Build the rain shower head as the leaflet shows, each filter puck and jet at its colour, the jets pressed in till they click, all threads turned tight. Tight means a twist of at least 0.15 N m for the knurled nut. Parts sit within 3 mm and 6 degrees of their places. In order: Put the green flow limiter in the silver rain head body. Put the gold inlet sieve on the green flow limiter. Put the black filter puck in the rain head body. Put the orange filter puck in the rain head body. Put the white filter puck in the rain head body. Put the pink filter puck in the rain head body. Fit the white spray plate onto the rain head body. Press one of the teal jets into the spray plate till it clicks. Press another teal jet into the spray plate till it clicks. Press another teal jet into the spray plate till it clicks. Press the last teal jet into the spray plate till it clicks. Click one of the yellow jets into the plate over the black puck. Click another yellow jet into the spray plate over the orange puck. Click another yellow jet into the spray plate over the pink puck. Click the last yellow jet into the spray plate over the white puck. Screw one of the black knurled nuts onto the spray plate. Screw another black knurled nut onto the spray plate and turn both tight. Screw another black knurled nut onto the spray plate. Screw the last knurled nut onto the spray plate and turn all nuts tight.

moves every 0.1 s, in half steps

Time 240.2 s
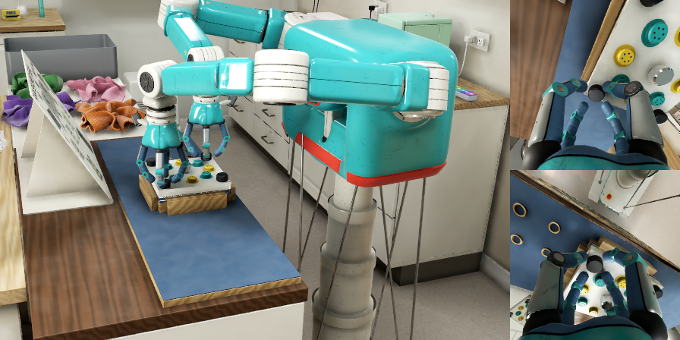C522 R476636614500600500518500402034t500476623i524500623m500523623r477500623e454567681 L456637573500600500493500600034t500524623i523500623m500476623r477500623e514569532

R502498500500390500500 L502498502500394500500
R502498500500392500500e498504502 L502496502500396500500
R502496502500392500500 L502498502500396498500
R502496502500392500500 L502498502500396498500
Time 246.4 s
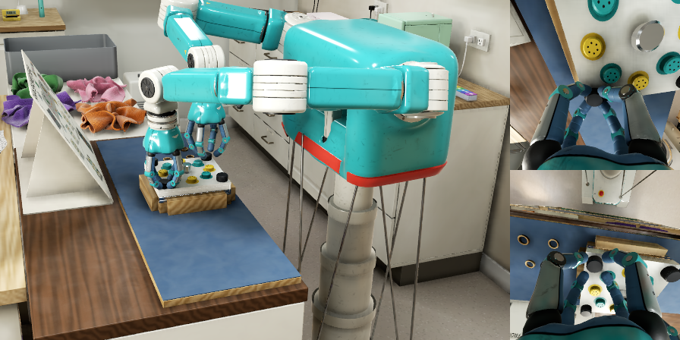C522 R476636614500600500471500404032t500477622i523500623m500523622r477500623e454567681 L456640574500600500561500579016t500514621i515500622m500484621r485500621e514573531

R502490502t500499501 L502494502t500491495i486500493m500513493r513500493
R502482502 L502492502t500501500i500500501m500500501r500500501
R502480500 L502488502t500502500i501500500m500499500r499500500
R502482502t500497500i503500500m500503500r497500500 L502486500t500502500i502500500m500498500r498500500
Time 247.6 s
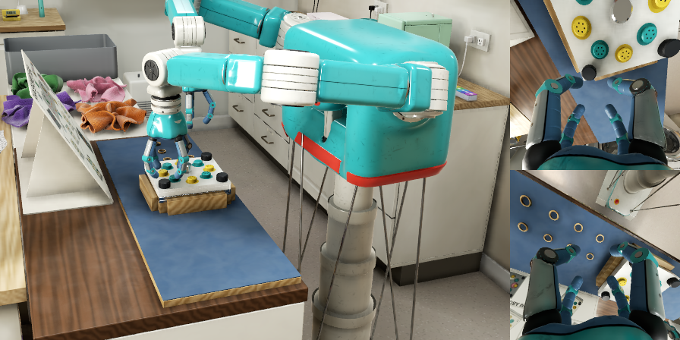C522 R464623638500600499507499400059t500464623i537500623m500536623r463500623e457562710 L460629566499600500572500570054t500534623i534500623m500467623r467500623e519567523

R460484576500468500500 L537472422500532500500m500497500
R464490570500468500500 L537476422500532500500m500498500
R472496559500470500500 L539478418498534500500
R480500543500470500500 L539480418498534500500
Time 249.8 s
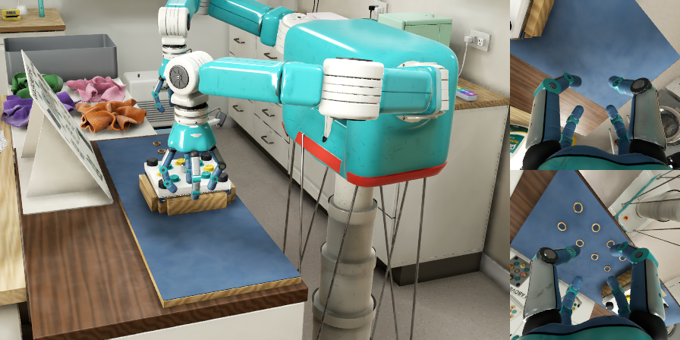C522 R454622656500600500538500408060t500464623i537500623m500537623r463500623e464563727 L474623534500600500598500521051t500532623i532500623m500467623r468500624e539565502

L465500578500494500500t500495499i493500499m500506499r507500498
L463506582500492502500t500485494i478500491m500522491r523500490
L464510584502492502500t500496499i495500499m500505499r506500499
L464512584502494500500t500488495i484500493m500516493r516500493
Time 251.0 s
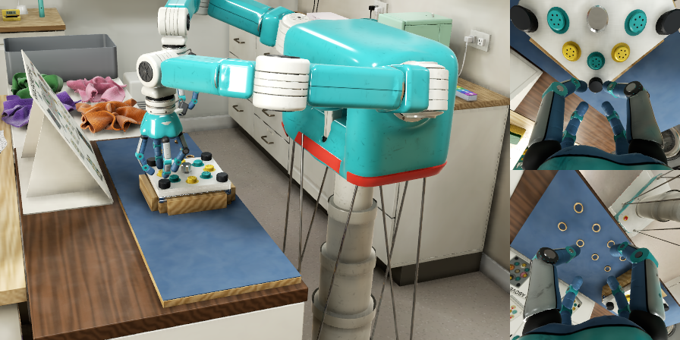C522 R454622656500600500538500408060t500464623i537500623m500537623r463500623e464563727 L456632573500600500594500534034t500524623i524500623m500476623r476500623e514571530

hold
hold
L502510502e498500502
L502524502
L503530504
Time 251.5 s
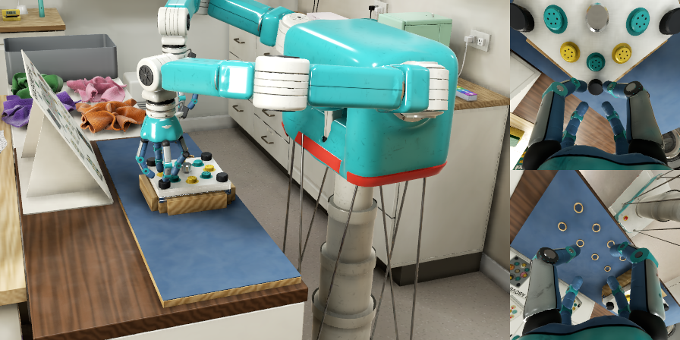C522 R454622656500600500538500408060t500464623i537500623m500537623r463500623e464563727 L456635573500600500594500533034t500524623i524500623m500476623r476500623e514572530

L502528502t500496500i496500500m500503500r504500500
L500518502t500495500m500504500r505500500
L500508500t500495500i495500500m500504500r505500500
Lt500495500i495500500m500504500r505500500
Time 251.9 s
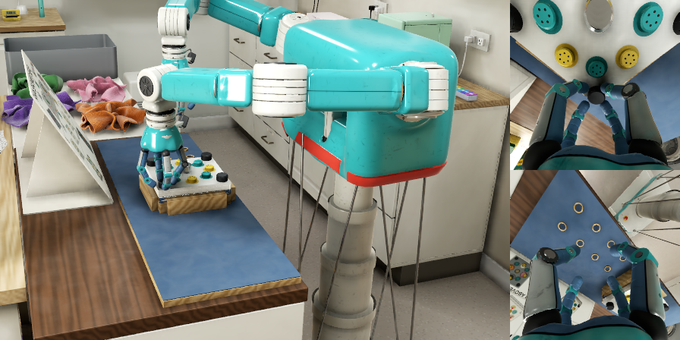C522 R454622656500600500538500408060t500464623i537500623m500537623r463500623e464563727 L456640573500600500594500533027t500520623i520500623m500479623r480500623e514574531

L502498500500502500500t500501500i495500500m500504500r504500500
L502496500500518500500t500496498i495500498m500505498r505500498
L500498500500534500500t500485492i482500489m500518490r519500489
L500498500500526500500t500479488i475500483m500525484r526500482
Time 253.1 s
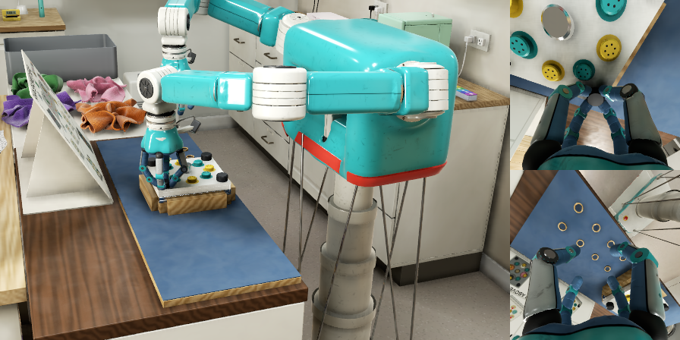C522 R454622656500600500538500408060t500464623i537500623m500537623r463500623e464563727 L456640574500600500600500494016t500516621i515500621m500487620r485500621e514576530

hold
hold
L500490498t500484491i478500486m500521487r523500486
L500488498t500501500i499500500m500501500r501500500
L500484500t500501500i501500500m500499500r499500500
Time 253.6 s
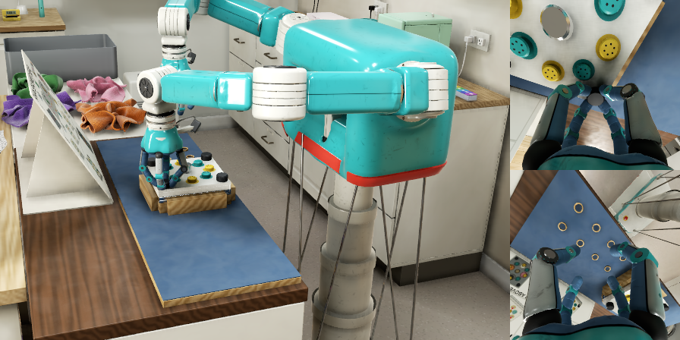C522 R454622656500600500538500408060t500464623i537500623m500537623r463500623e464563727 L456640573500600500600500494017t500517622i516500621m500486621r485500621e514576530

L502480500t500502500i502500500m500498500r498500500
L502470500t500502499i502500499m500498499r497500499
L507462503500500500500m500498499
L530466512498490500500t500501500i503500500m500496500r496500500
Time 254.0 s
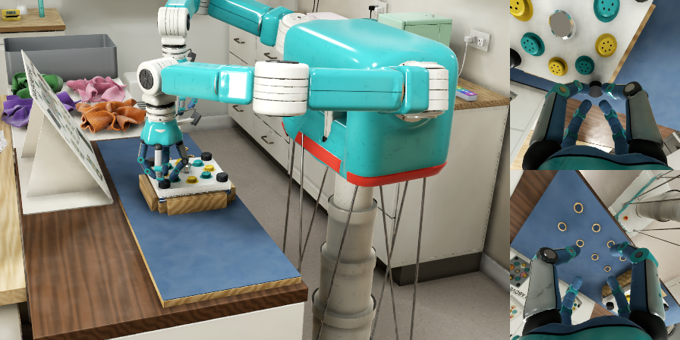C522 R454622656500600500538500408060t500464623i537500623m500537623r463500623e464563727 L456636573500600500600500493023t500520622i519500622m500484621r482500621e514573530

L557474520498482500500t500502501i503500501m500495502r496500501
L580480525500476500500t500502501i503500501m500495502r496500501
L591486529500476500500t500502501i503500501m500496502r497500501
L589494530500476500500m500497501e519476477
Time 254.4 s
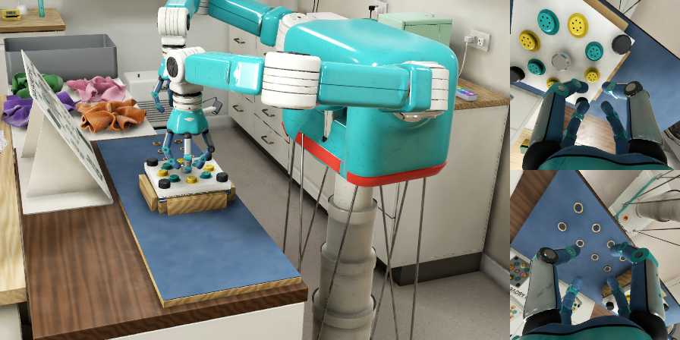C522 R454622656500600500538500408060t500464623i537500623m500537623r463500623e464563727 L471631579499600500600501509031t500523623i522500622m500478623r478500622e518568524

L581498529500476500500
L566504523500474498500t500501500
L547506516500476498500
L525504508
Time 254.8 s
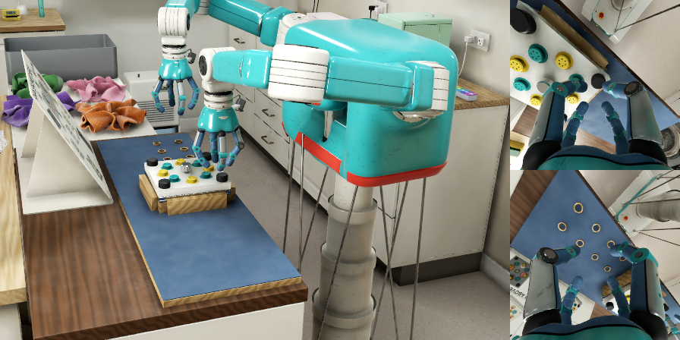C522 R454622656500600500538500408060t500464623i537500623m500537623r463500623e464563727 L485632583500600500596500527034t500524623i523500623m500476623r477500623e521565521

L508500503500496500500
hold
hold
L500510502
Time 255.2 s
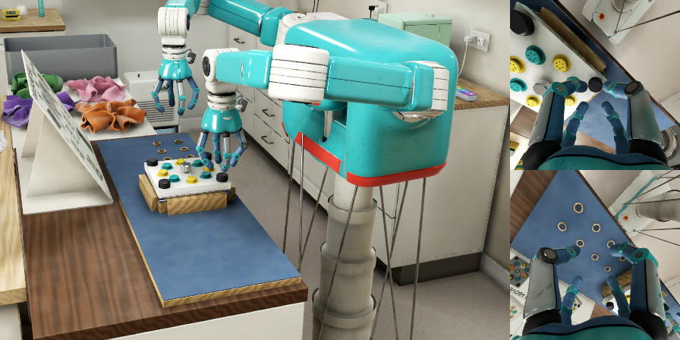C522 R454622656500600500538500408060t500464623i537500623m500537623r463500623e464563727 L486632584500600500596500529034t500524623i523500623m500476623r477500623e521565521

L500524502
L502530502
L502528502t500496500i497500500m500504500r503500500
L502518500i496500500m500505500
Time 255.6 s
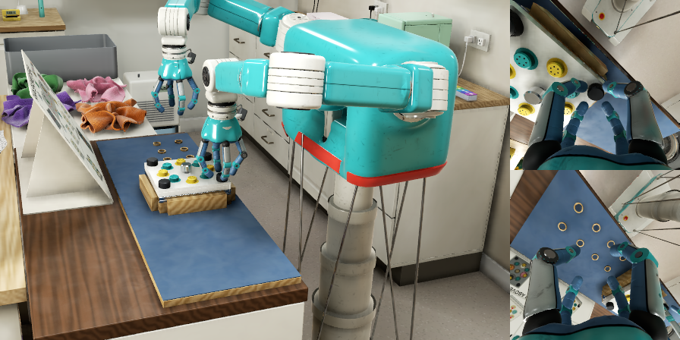C522 R454622656500600500538500408060t500464623i537500623m500537623r463500623e464563727 L486638584500600500596500529034t500524623i523500623m500476623r477500623e520568522

L502508500t500496500i496500500m500505500r504500500
Lt500496500i496500500m500505500r504500500
Lt500495500i496500500m500504500
L500498502t500499500i499500500m500501500r500500501
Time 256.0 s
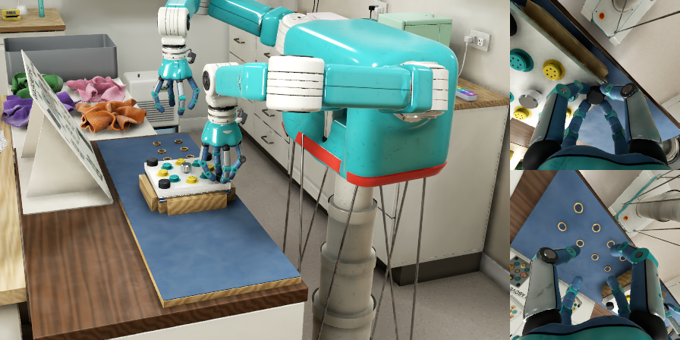C522 R454622656500600500538500408060t500464623i537500623m500537623r463500623e464563727 L486640584500600500596500528023t500519623i519500623m500483623r482500623e519569521

Lt500490495i486500493m500514493r513500494
Lt500482489i475500484m500525484r524500485
Lt500480488i474500483m500526482r526500483
L500494500500502500500t500482489i476500484m500524484r523500485
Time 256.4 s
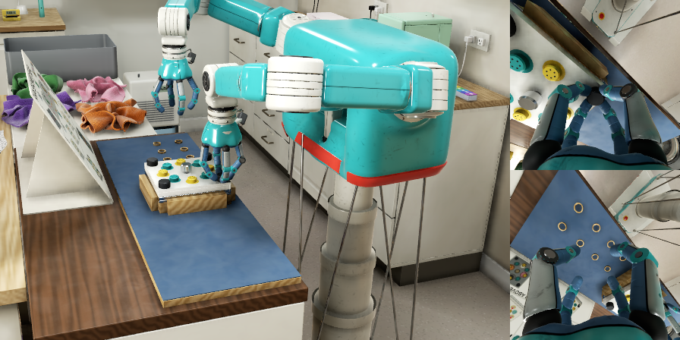C522 R454622656500600500538500408060t500464623i537500623m500537623r463500623e464563727 L486640584500600500596500529017t500517622i516500621m500486622r485500621e519569522

L500494500500514500500t500479487i471500480m500528480r527500481
L500494500500524502500t500475483i467500475m500532474r531500476
L500494500500518502500t500473480i464500470m500535469r535500471
Li465500470
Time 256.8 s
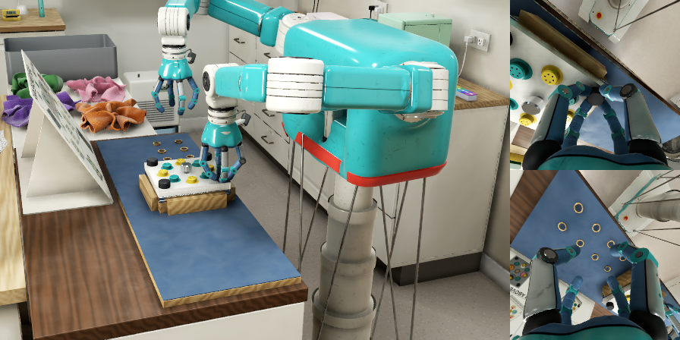C522 R454622656500600500538500408060t500464623i537500623m500537623r463500623e464563727 L486640584500600500598500519017t500517622i515500621m500486621r485500621e519570521

Lt500473480
Lt500472480i464500469m500536468r535500470
Lt500478485i470500478m500530477r529500478
L500492500t500492496i488500494m500512494r511500494
L500490500t500501500i501500500m500499500r499500500
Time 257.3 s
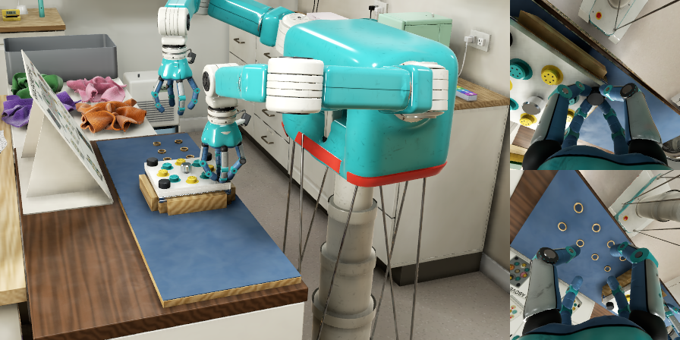C522 R454622656500600500538500408060t500464623i537500623m500537623r463500623e464563727 L486640584500600500598500518018t500518622i516500622m500486622r484500621e519570521

L500486500t500502500i502500500m500498500r498500500
L500482500t500502500i502500500m500497500r498500500
L502472500t500502499i502500499m500497499r498500499
L503466495500502500500t500502499i502500499m500497500r497500500
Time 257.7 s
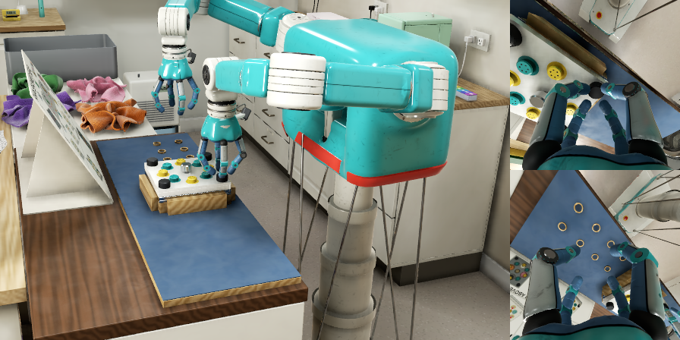C522 R454622656500600500538500408060t500464623i537500623m500537623r463500623e464563727 L486636584500600500599500517025t500521622i519500622m500483621r482500621e520568521

L509464477500508500500t500512501i513500501m500486501r487500501
L514466454500516500500t500514501i516500501m500482501r484500501
L519468433500518500500i514500501r486500501e545482449
L521472422500518498500t500506500m500491501e555482444
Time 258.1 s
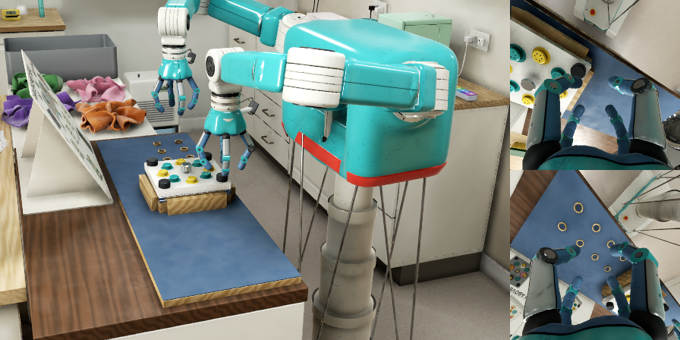C522 R454622656500600500538500408060t500464623i537500623m500537623r463500623e464563727 L489629573499600500600501506055t500535623i534500623m500466623r467500623e526564514

L523472418500518500500
L523476418500518500500r498500500
L522478416498518500500m500499500
L522482416498518498500
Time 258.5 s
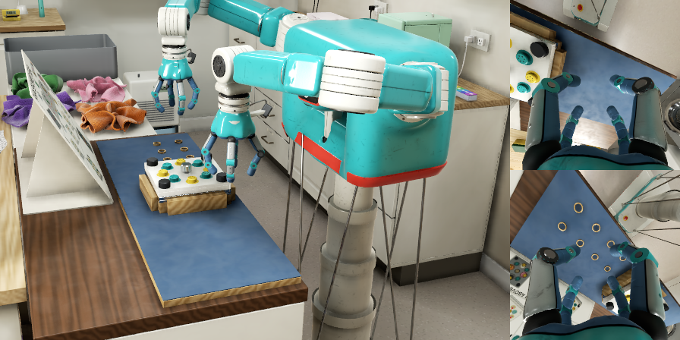C522 R454622656500600500538500408060t500464623i537500623m500537623r463500623e464563727 L493624555499600500600501493059t500536623i536500623m500464623r464500623e540562502

L521486420500518498500i501500500
L520490426500516500500
L516498441498516500500e545496477
L512502458498516500500
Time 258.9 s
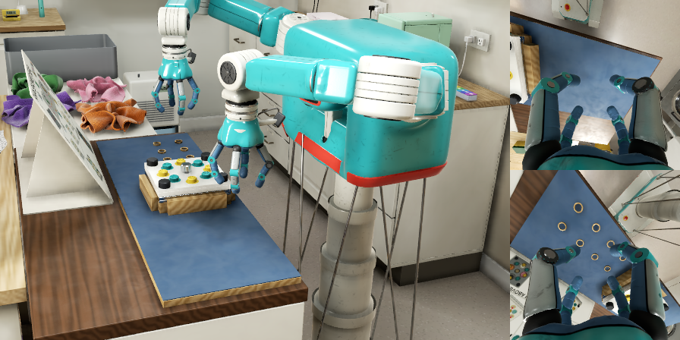C522 R454622656500600500538500408060t500464623i537500623m500537623r463500623e464563727 L497623541500600500598500482059t500536623i536500623m500464623r464500623e552562495

L505500479500510500500
L503498493500504500500
hold
hold
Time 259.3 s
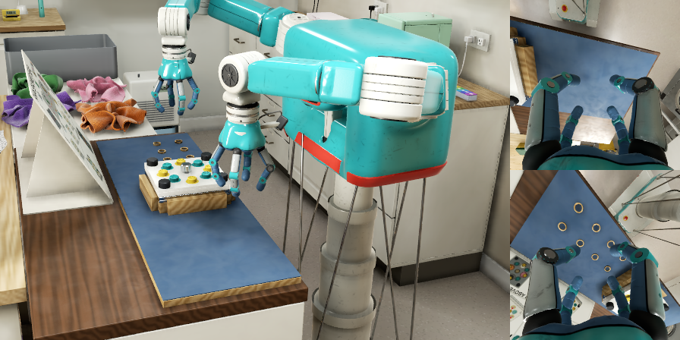C522 R454622656500600500538500408060t500464623i537500623m500537623r463500623e464563727 L497624538500600500597500477059t500536623i536500623m500464623r464500623e555562494

hold
hold
hold
hold
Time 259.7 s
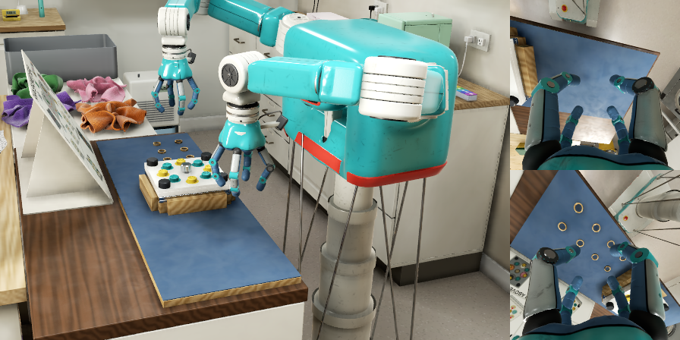C522 R454622656500600500538500408060t500464623i537500623m500537623r463500623e464563727 L497624539500600500597500477059t500536623i536500623m500464623r464500623e555562494

hold
hold
hold
hold
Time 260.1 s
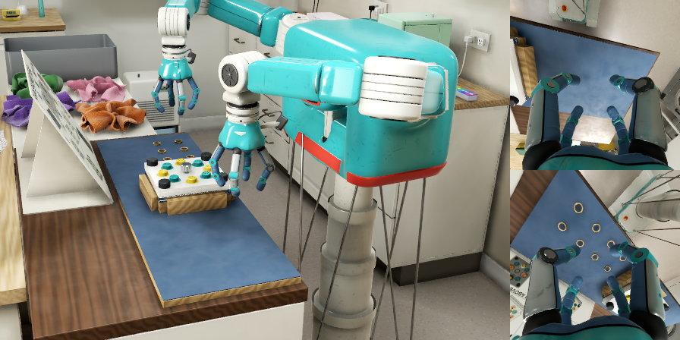C522 R454622656500600500538500408060t500464623i537500623m500537623r463500623e464563727 L497624539500600500597500477059t500536623i536500623m500464623r464500623e554562494

done
